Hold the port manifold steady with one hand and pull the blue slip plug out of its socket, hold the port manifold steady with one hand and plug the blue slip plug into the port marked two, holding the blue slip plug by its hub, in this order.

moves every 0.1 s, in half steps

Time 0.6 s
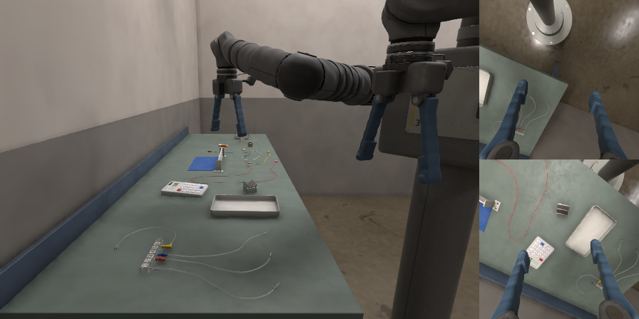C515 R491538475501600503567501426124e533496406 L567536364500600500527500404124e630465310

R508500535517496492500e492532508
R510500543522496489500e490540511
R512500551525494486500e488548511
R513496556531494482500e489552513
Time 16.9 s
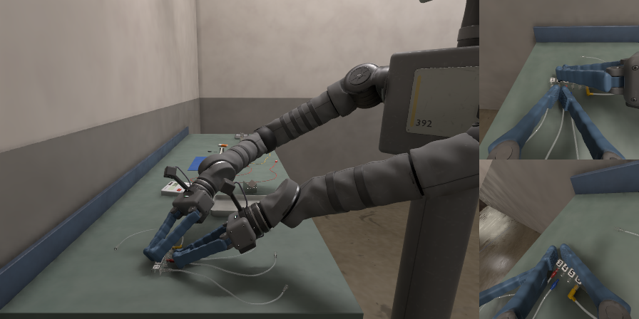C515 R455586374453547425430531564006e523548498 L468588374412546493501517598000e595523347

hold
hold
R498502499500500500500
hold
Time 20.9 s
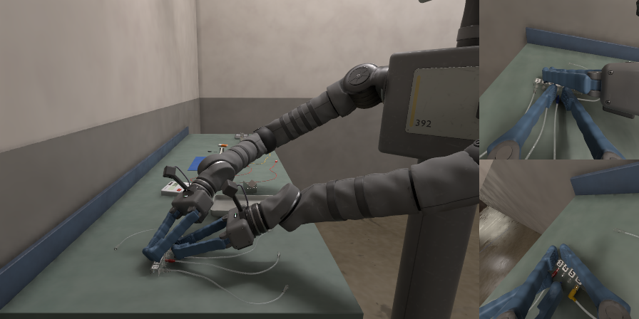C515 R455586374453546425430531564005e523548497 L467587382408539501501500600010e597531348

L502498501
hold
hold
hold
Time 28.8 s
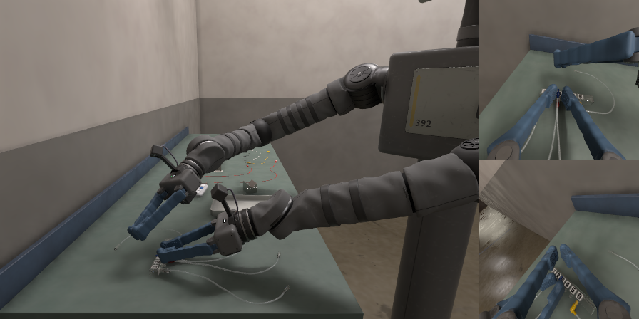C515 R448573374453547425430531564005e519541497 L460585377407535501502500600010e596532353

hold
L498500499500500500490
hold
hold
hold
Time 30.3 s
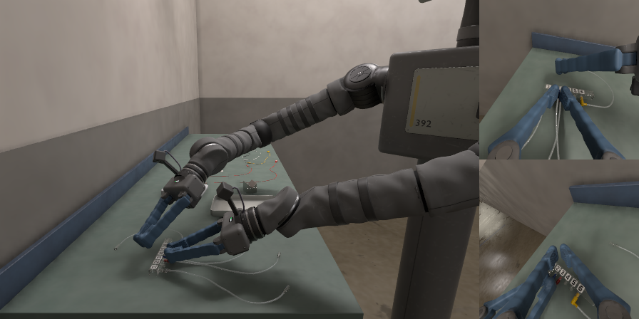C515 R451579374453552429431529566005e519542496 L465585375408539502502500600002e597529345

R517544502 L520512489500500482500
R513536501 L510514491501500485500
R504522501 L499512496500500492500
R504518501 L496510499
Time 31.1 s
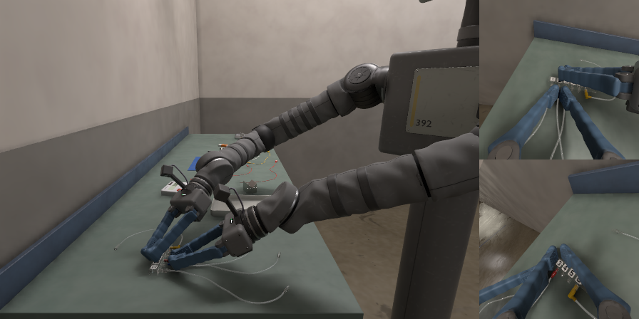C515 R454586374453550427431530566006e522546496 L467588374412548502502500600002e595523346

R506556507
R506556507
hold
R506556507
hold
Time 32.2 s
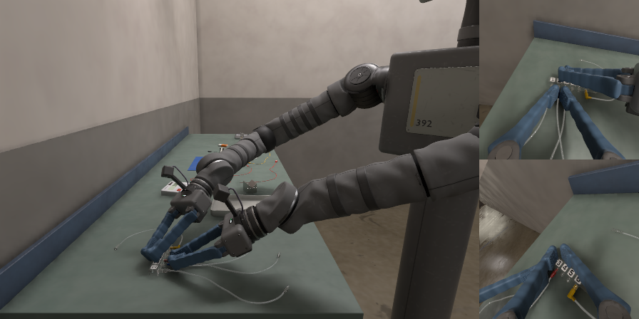C515 R454586374453548426431531565006e522547497 L466588374412547502502500600002e595523346

hold
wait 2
L495504497
hold
L493506497
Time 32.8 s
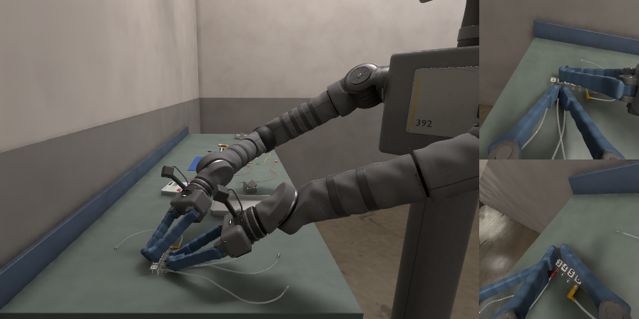C515 R454586375453548426431531565006e522547497 L466588373412547502502500600002e595523346

L492504500
L490504500
L490502500
L489502498
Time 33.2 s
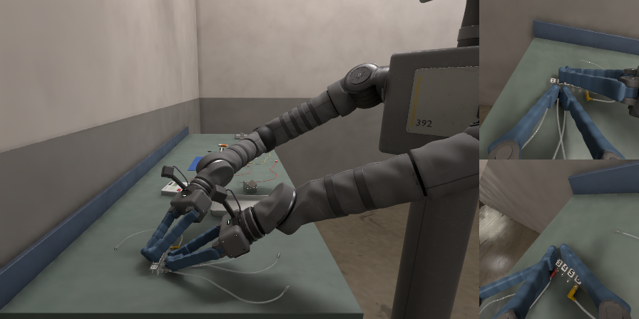C515 R454586375453548426431531565006e522547497 L465588374412548502502500600002e594523348

L489500498
hold
hold
hold
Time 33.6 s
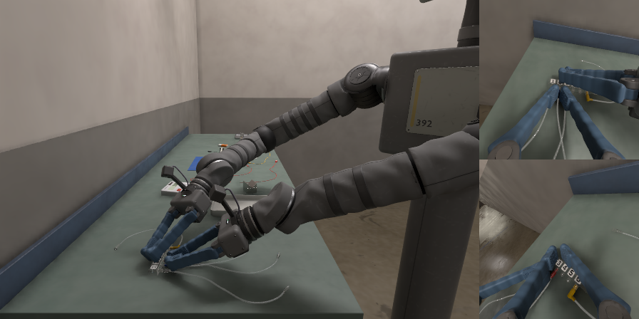C515 R454586375452548426431531565006e522547497 L465588374412548502502500600002e594523348

R508556506 L489500498
R510558506 L487498499
R512558505 L485498499
R514558505 L484496500
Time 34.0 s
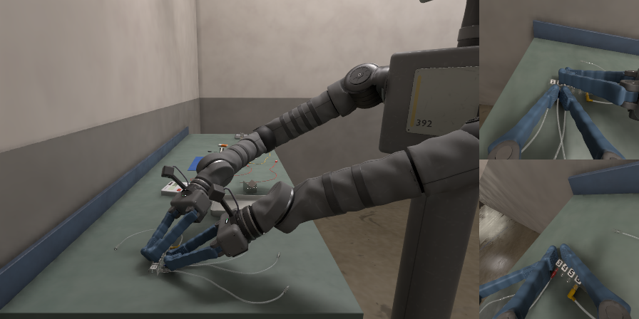C515 R454586375452548427431531565006e522547497 L464588374412548502502500600002e594522349

R515558505 L481496498
R517560504 L479496499
L477496499
L475494500
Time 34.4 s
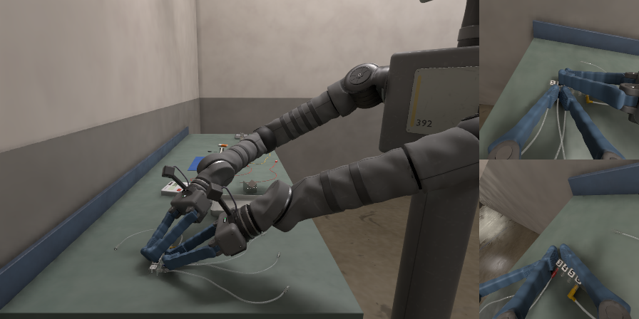C515 R454586374451548427431530566005e523548496 L464588374413549502502500600002e593521350

hold
hold
hold
R523560503512494491500 L479496499499500506500
R523562503516490488500 L479498499499502506500
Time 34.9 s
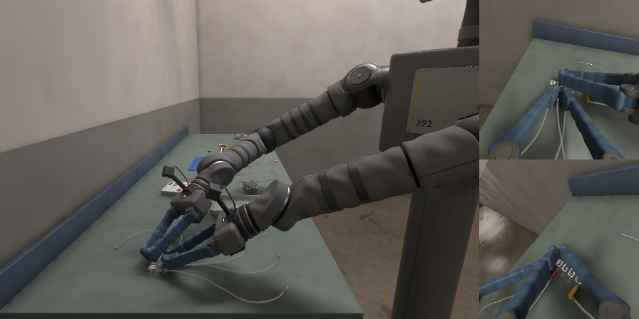C515 R453586375451548427431530566005e522548496 L463588374413549502502500600002e593521351

R525562502518488488500 L479498499500502508500
R525562502520488487500
R525562502516490488500 L479498499
L477496499
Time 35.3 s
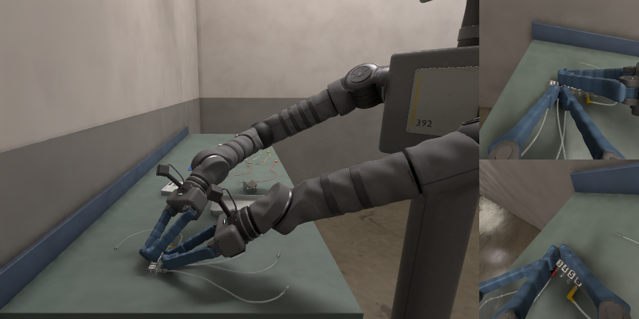C515 R453586374456553427428528564004e520543495 L463588374412547503503500600002e593523350

L475496500
R526562504
hold
hold
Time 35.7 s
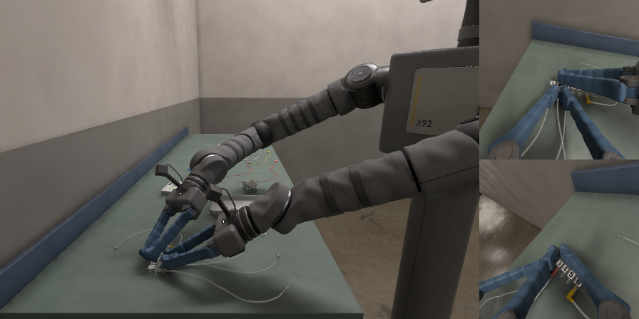C515 R453586374457553427428528563004e519543495 L463588374412547503503500600002e593523351

L477496499507500504500
R529562501 L477496497515502505500
R529564501 L477496497522502505500
R531564501 L477496497521500503500
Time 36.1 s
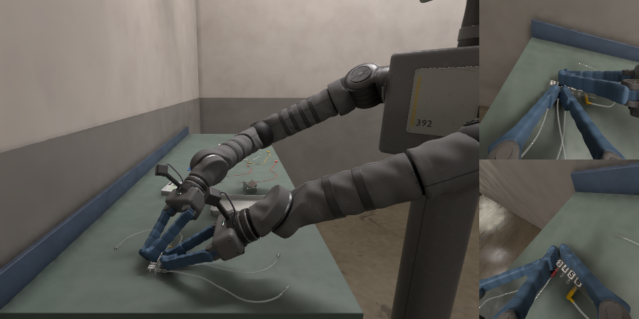C515 R453586374457553427428528563004e519543495 L463588374412547508504491599002e594523350

L475496500
L475496500503500503500
L476496502491500506500
L478498501483500506500
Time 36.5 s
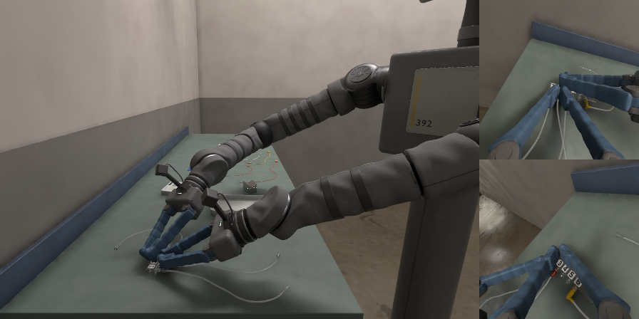C515 R453586374457553427428528563003e519543496 L461587373411545509505490599000e593524351

L486502503480500503500
R529564501 L486502503478500501500
hold
hold
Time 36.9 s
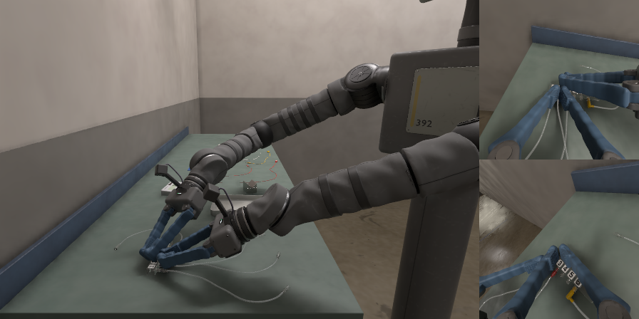C515 R453586374458553427428529563003e519543496 L461587373411545504504501600000e593524352

hold
L489504505498500500500
hold
hold
hold
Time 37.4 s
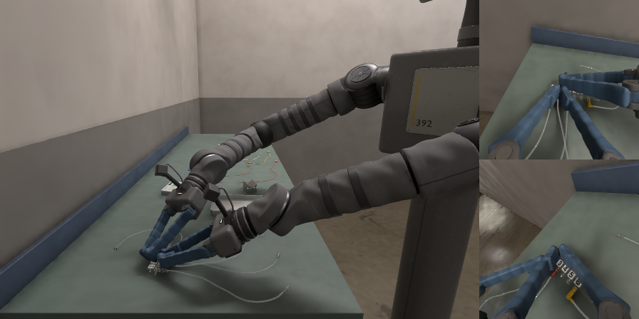C515 R453586374458553427428529563003e519543496 L461587373411545503504501600000e593524352

R529564499
hold
hold
hold
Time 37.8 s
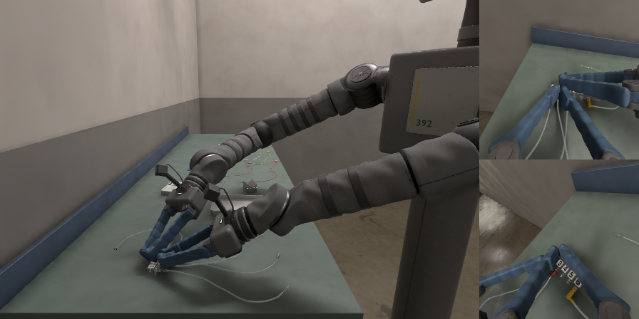C515 R453586374458553427428529563003e519543496 L461587373411545503504501600000e593524352

hold
hold
hold
hold
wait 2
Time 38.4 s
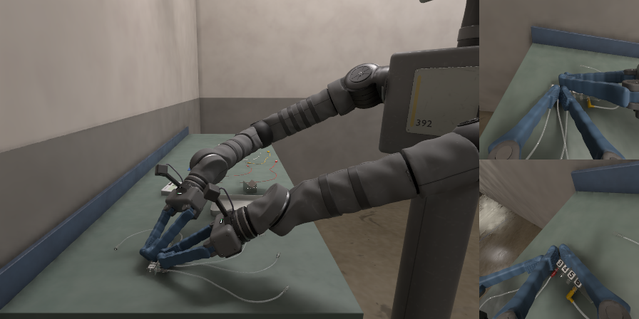C515 R453586374458553427428529563003e519543496 L461587373411545503504501600000e593524352

hold
hold
hold
hold
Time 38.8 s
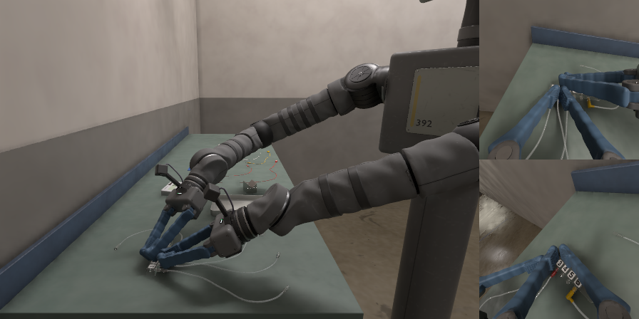C515 R453586374458553427428529563003e519543496 L461587373411545503504501600000e593524352

hold
hold
hold
hold
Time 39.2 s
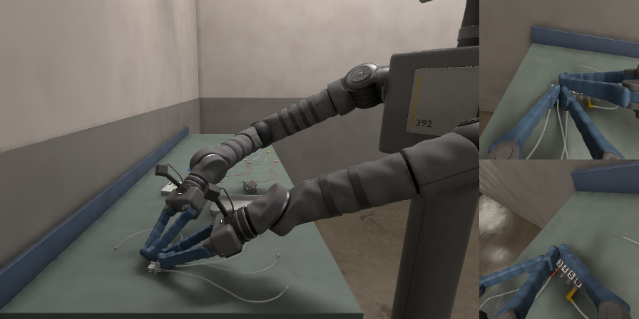C515 R453586374458553427428529563003e519543496 L461587373411545503504501600000e593524352

hold
hold
hold
hold
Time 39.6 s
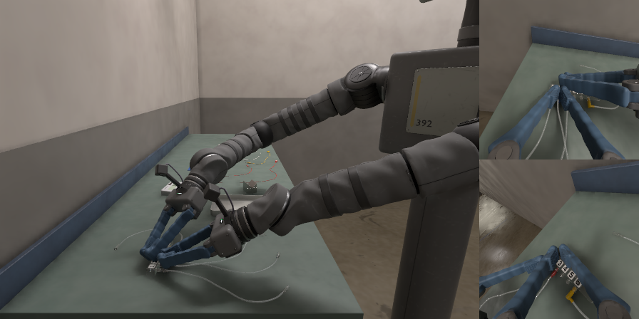C515 R453586374458553427428529563003e519543496 L461587373411545503504501600000e593524352

hold
hold
hold
hold
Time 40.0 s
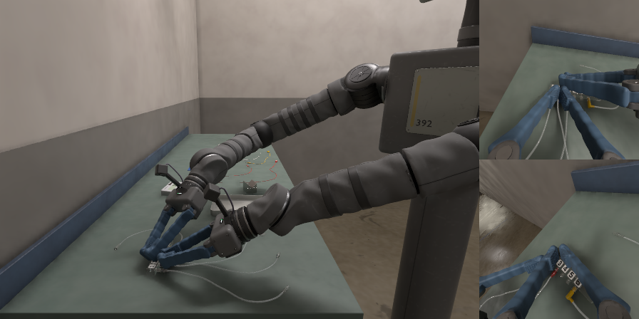C515 R453586374458553427428529563003e519543496 L461587373411545503504501600000e593524352

hold
hold
hold
hold
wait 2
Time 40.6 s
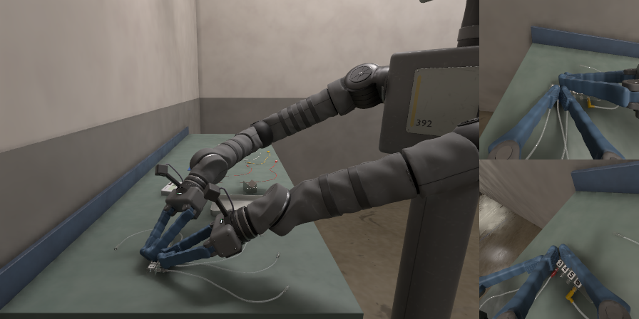C515 R453586374458553427428529563003e519543496 L461587373411545503504501600000e593524352

hold
hold
hold
hold
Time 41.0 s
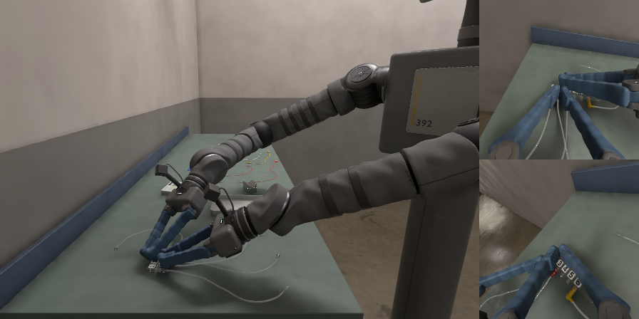C515 R453586374458553427428529563003e519543496 L461587373411545503504501600000e593524352

hold
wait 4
R522562499 L488502503500502500500
R516560500 L492502502502504500500
R510556500 L494502501
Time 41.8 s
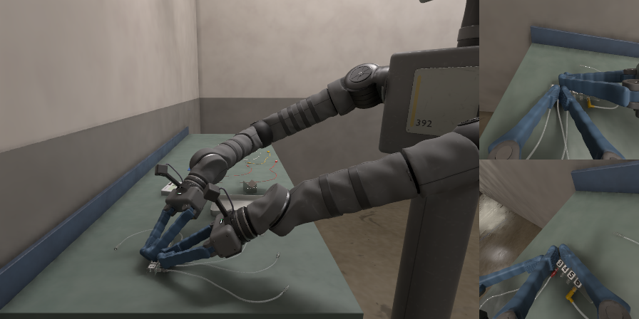C515 R453586374458554427428529563003e519542496 L461587373411545505506501600000e593524351

R506554501 L498500499502502501500
R504554501 L502496500500500502500
L506494499
L509492496
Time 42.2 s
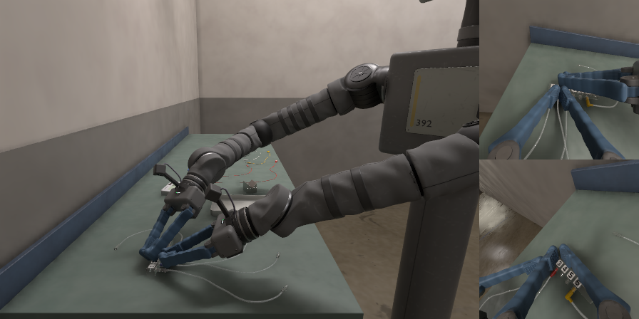C515 R453586375459555427428530562005e519542495 L462586374411545506506500600000e594524350

L514492497500500498510
L524492496
L533492498501500496500
L534494498
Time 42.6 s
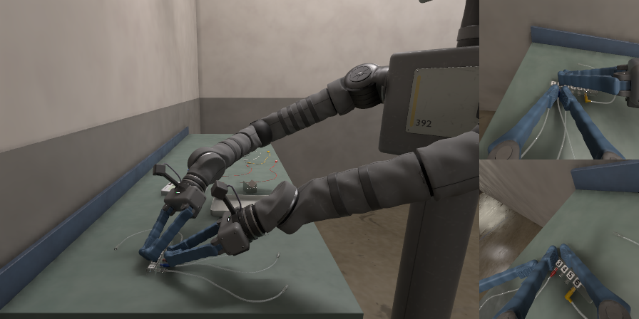C515 R453586375459555427428530562005e519542495 L466585373411545505506500600010e596522344

L529500499
L515504501500500498500
hold
hold
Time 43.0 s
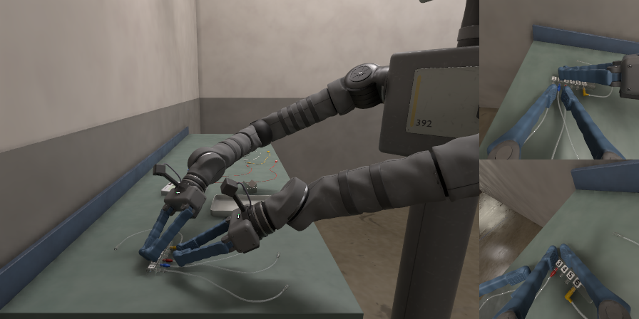C515 R453586375459555427428530562005e519542495 L470584373412546505506500600010e598521339

hold
hold
hold
hold
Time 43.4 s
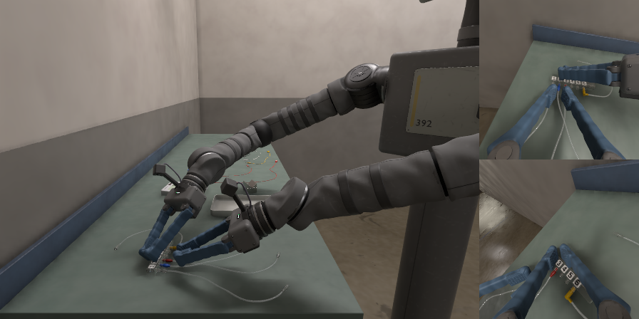C515 R453586375459555427428530562005e519542495 L470584373412547505506500600010e598521339

hold
hold
R504540501e498502492 L503496497500502500506
R504528501506500499500e497498497 L511488493500502500514
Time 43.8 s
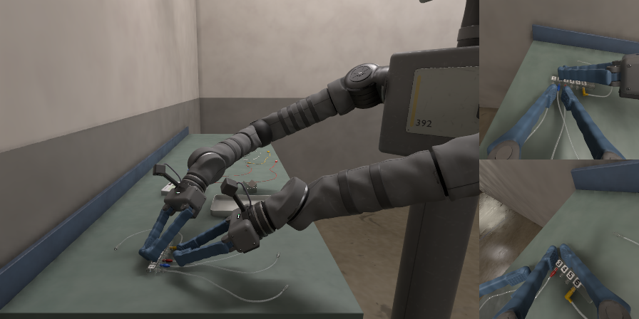C515 R453586374459555427428530562006e518541495 L470584373412547505506500600010e598520339

R502512500504500499500 L521476487
R500494500500500500500 L531464482500500500530
R499476504 L538450477
R500452508500500502519 L543438473
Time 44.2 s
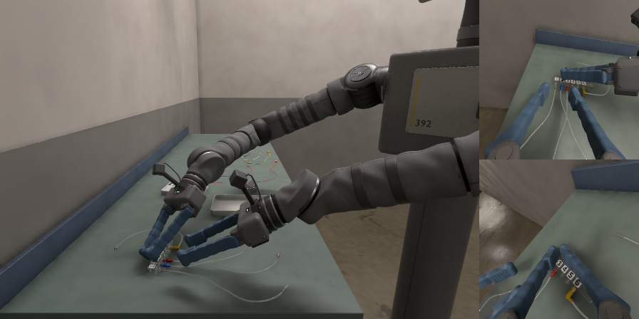C515 R453585375460555427428530562005e518540496 L475578370412546505506500600040e601516331

R509424522 L547434472
R523410536500500500535 L545434473
R532406548 L537442475
R533410552 L528450481
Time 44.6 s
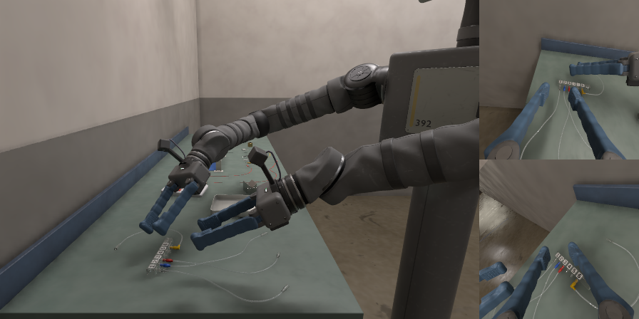C515 R456571380459555427428529563040e518533504 L483567366412546505506500600040e607506322

R528424547 L519464485
R523442536502498500500 L512474491
R513466521
hold
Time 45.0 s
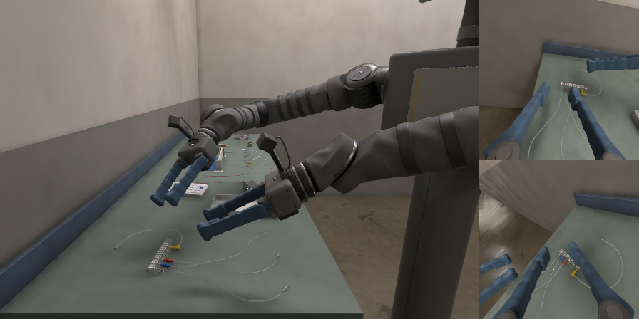C515 R460559387459555427428529563040e519526512 L486561364412546506506500600040e609501319

hold
L500500500
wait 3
L502498500
hold
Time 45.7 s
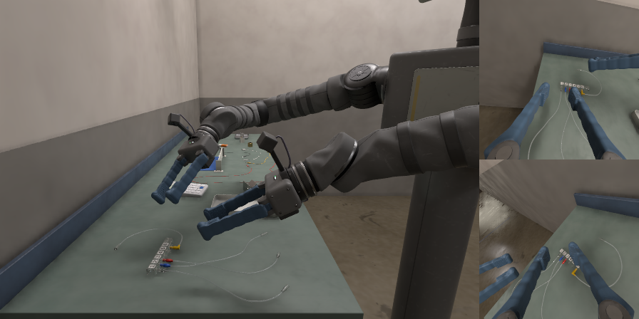C515 R460559387460556427427529562040e519525512 L486561364412547506507500600040e610501319

L502498500
hold
hold
hold
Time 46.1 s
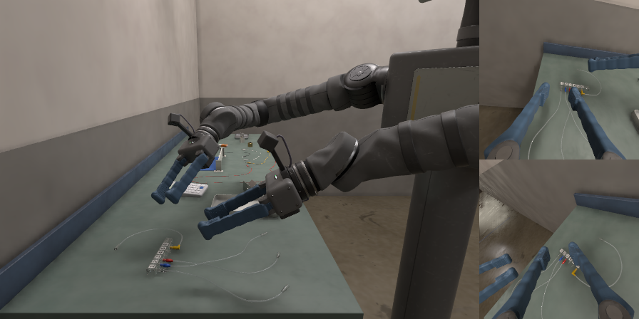C515 R460559387460556427427529562040e519525512 L486561364412547506507500600040e610501318

hold
hold
hold
hold
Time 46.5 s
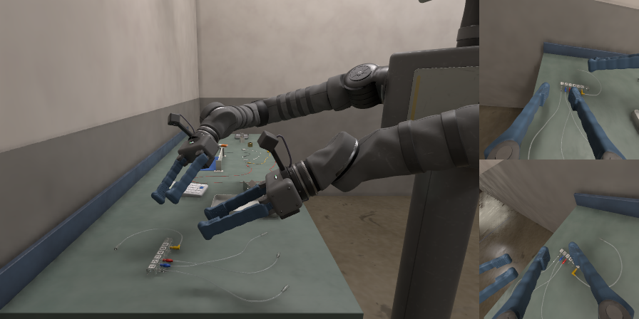C515 R460559387460556427427529562040e519525512 L486561364412547506506500600040e610501318

done
